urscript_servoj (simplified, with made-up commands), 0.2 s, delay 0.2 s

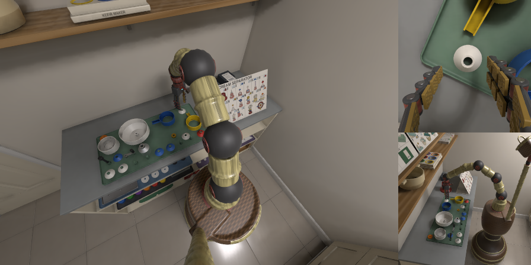R joints 20 26 27 74 0 53 -37, 655 -224 81, 0 0 -100, -31 95 0, 70. Torso joints 143. Base. Camera 31 144 821, 40 -35 -85, -66 -75 0
servoj([0.3449, 0.4587, 0.4645, 1.2892, -0.0040, 0.9237, -0.6536])
rq_move(120)
set_torso([0.143])
set_base([0.000, 0.000, 0.0000])

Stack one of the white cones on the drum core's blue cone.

servoj([0.3425, 0.4724, 0.4775, 1.2923, 0.0009, 0.8945, -0.6194])
set_base([0.000, 0.000, 0.0002])
